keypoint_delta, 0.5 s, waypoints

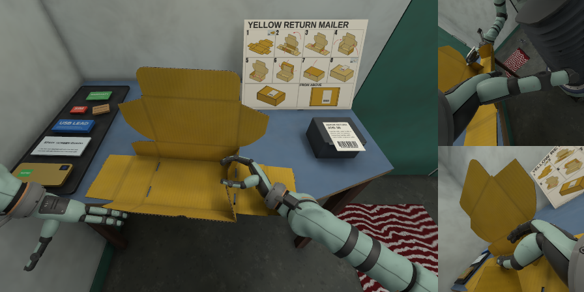R 15 409 287, -100 -1 1, 1 -13 99, 38, tips 13 15 104, 18 65 105, 6 66 105. L -295 455 169, -3 100 0, -99 -3 -15, 81, tips 92 13 56, 22 -121 81, 4 -129 86. Base. Head 0 35. Camera 1285, 0 74 67, 100 0 0

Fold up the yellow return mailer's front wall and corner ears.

R501504501499499496500500505t500499500i500500500m498499500 L492501556488494507490504491t500501499m495499499 B500500500
